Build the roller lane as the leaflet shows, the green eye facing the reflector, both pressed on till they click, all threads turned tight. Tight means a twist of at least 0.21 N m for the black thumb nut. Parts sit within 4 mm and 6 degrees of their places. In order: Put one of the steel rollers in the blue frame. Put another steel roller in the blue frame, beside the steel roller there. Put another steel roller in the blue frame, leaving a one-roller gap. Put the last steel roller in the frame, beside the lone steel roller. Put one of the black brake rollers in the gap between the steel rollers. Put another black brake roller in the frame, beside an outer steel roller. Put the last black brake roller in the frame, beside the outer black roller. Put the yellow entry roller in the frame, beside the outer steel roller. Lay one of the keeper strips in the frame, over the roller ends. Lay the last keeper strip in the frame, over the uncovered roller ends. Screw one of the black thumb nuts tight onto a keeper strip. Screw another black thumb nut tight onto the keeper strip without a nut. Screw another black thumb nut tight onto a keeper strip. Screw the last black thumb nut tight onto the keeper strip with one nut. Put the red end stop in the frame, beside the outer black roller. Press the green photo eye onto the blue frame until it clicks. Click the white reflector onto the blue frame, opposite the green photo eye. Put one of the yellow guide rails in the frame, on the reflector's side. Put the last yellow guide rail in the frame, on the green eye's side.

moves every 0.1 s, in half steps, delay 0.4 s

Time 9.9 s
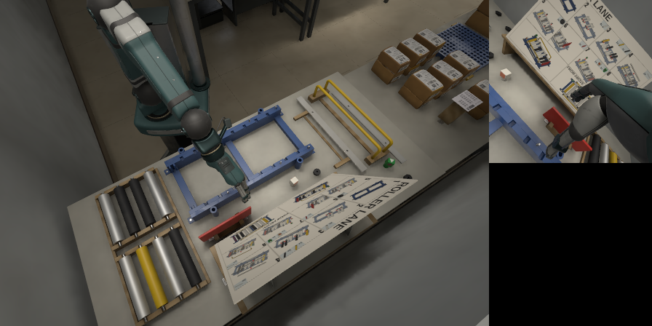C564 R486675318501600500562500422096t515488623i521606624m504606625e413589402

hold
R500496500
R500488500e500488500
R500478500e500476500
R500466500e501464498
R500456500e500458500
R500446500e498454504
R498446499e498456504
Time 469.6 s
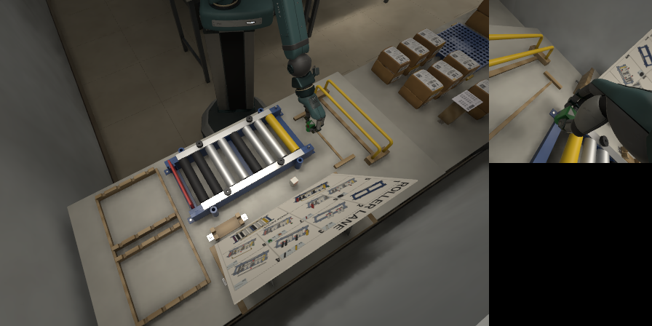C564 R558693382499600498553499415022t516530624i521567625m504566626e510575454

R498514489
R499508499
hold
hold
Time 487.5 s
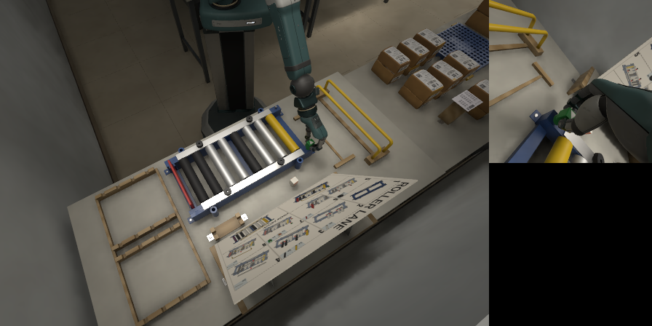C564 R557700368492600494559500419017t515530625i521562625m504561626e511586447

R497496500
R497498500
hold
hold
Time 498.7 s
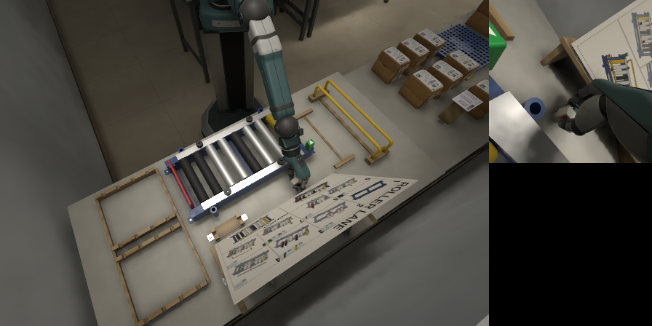C564 R541716335485597483557495418018t515531625i521563625m504564626e504617434

hold
R499484501
R500466503
R498442510
R496428522
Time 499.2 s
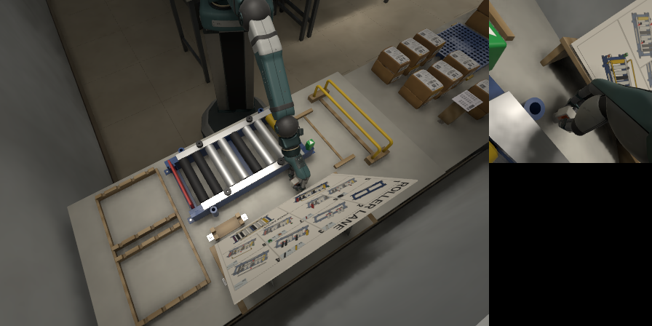C564 R541716335485597483557495418018t515531625i521564626m504564626e504617434

R492426548
R490434575501498499500
R486442591
R485448596501496501500
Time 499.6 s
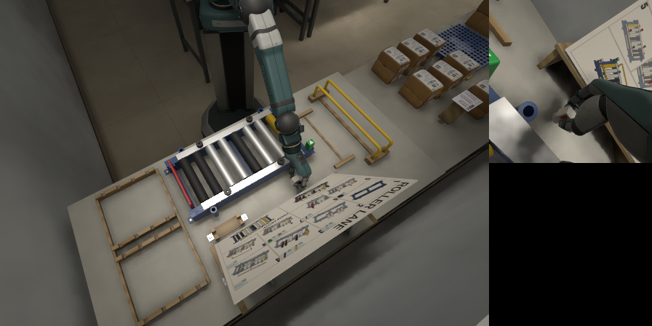C564 R541708336485597483557495418018t515531625i521564626m504564626e503605436

R485456598501496501500
R486462600501496501500
R486468603503496500500
R484474604503496500500
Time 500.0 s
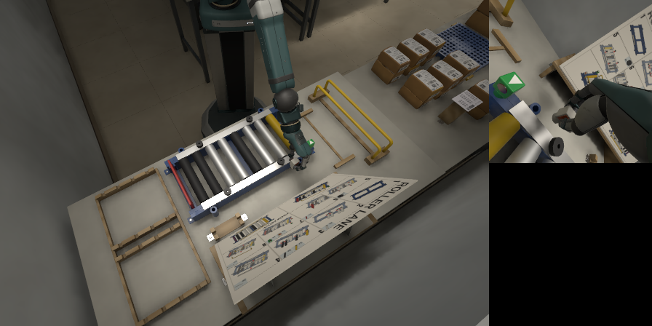C564 R538695352486598483558494419018t515531625i521564626m504564626e502583444

R483484605501494501500
R484490607501494501500
R484498607503494500500
R484506607503494500500
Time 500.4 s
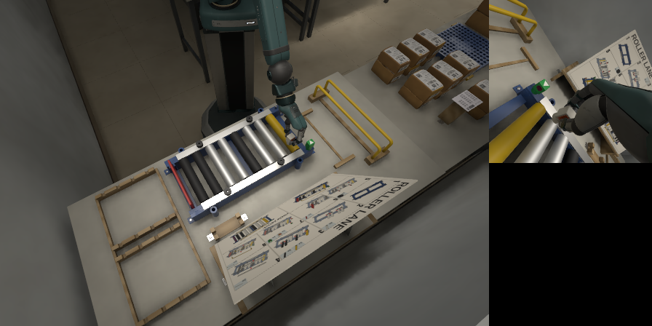C564 R535687373487598482561494421018t515531625i521564626m504564626e500567456

R484514607501492501500
R484520604500492500500
R488528590500494500500
R491532570503494500500
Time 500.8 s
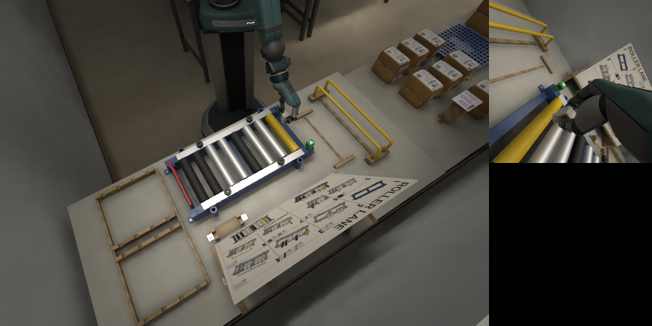C564 R532685395487598482564494423018t515531625i521564626m504564626e498558465

R496530539
R499526517
hold
R500506500
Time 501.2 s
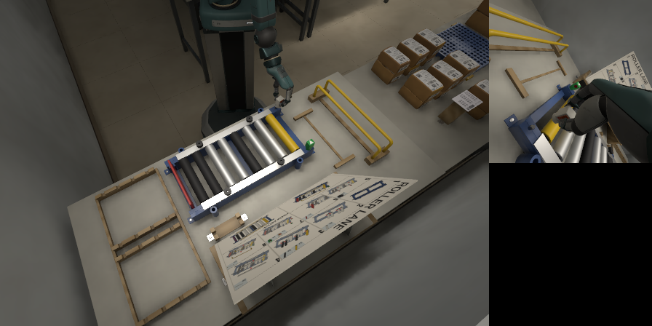C564 R529690415488597481568494427018t515531625i521564626m504564626e499556468

hold
hold
R497514500500504497500
R496526498497506494500
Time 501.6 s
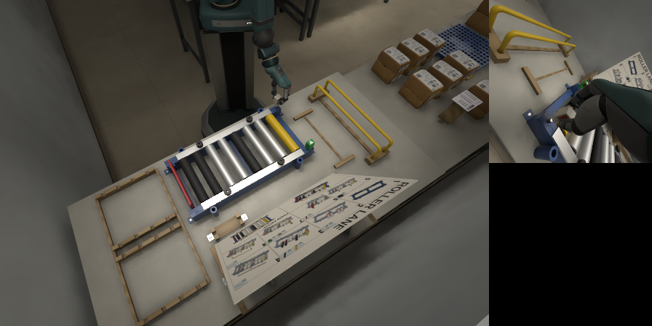C564 R528694418488598482569495428018t515531625i521564626m504564626e501558467

R496528498
R497520500499502499500
R499510501
hold
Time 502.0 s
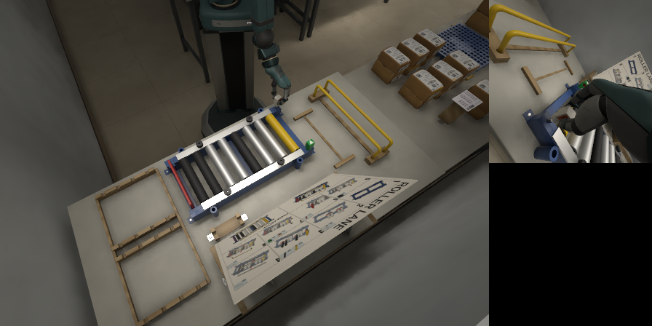C564 R528696418489598482567494426018t515531625i521564626m504564626e502561464

hold
hold
R500506500
R500512500
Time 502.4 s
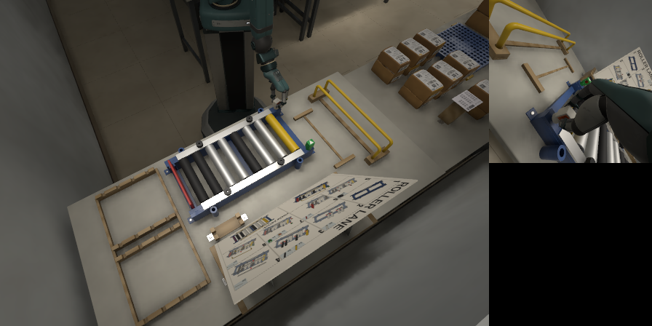C564 R527700418490598481566493426018t515531624i521564626m504564626e503563462

hold
R500504500
hold
hold
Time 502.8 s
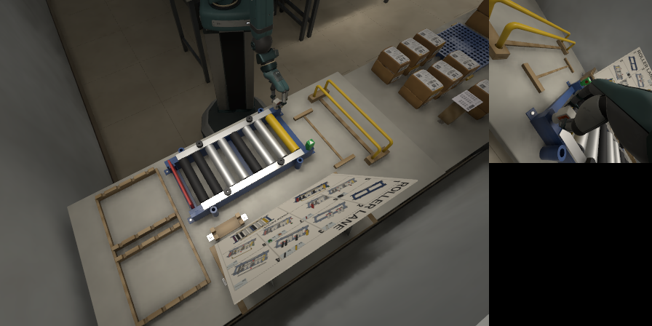C564 R527700418490598481566492426018t515531624i521564626m504564626e503564461

R500502497503506497500
R500502497506510492500
R499502499507516490500
R499502499509518489500
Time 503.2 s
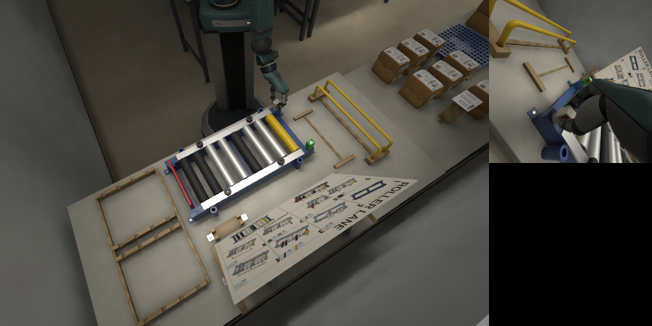C564 R527701418490598481566492426018t515531624i521564626m504564626e503564461

R499502499509518489500
R499502499507514490500
R499502499505510493500
hold
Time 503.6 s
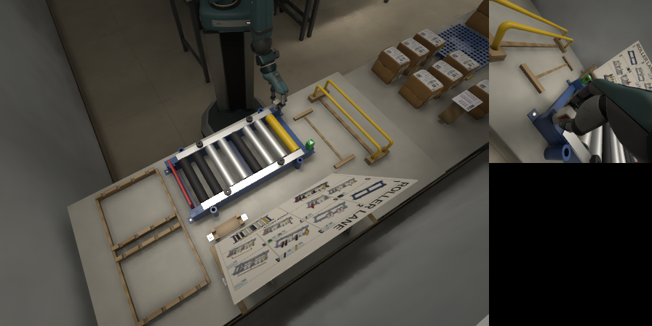C564 R527701418494599486560492420018t515531624i521564626m504564626e503564460

R500502500501502499500
R501502499501502499500
hold
hold
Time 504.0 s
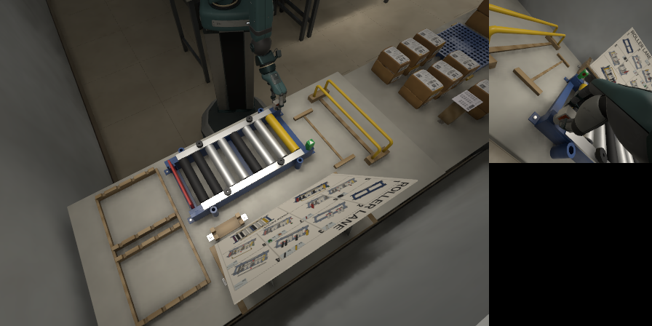C564 R527701418499600491552493415018t514531624i521564626m504564626e502564460

Rt501506498m500497499
Rt503521493i500485495m501493497
R500502500t505534485i499477490m501488495
Rt505538482i499475489m501487495
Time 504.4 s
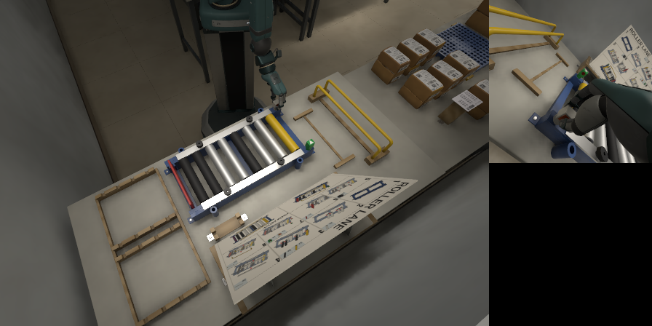C564 R527701418499600491551493414018t514531624i521564626m504564626e502564460

hold
hold
hold
hold
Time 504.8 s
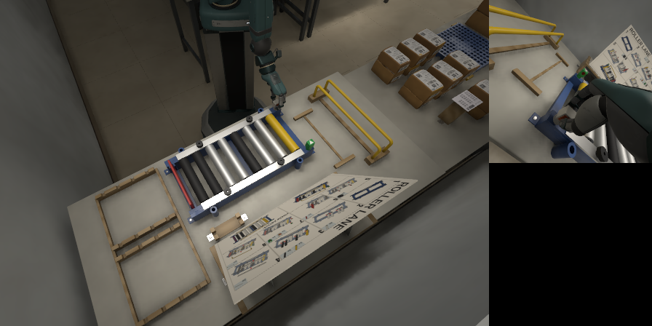C564 R527701418499600491551493414016t514532624i519562625m504563625e502564460

Rt507537482i501480492
Rt508537482
hold
hold
hold
